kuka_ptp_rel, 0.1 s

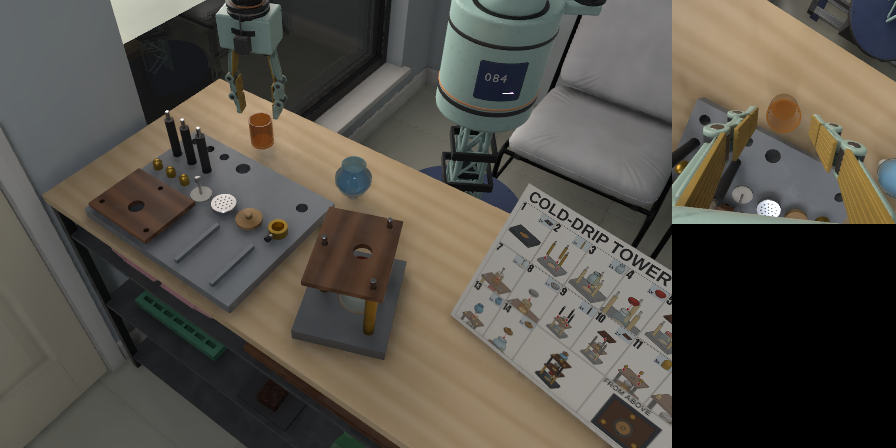R joints 61 42 115 0 23 -51, 372 -608 954, 0 0 -100, 17 99 0, 78. Torso joints 223. Base. Camera 1479 -336 1774, -67 -5 -74, -8 100 1

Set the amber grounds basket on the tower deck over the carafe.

PTP_REL {A1 0.00, A2 0.97, A3 -0.03, A4 0.00, A5 -0.92, A6 0.01}
